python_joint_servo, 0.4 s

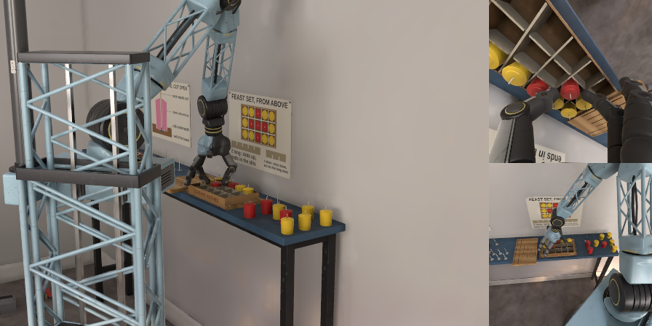R joints 45 38 39 126 -61 20 -52, 622 -96 61, 22 4 -97, -9 100 2, 40, tips 0 -33 176, 30 96 176, 0 30 178, -30 95 176. Torso joints 495. Camera -1497 -778 609, 94 26 -22, 26 -97 0
arm.servo_j([0.782, 0.661, 0.681, 2.203, -1.057, 0.350, -0.913])
arm.gripper.move(0.040)
arm.move_thumb(0.000, -0.033, 0.176)
arm.move_index(0.030, 0.096, 0.176)
arm.move_middle(0.000, 0.030, 0.178)
arm.move_ring(-0.030, 0.095, 0.176)
torso.move(0.495)

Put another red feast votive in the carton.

arm.servo_j([0.839, 0.639, 0.731, 2.213, -1.013, 0.375, -0.968])
arm.gripper.move(0.043)
arm.move_thumb(0.000, -0.034, 0.176)
arm.move_index(0.030, 0.112, 0.167)
arm.move_middle(0.000, 0.033, 0.178)
arm.move_ring(-0.030, 0.112, 0.167)
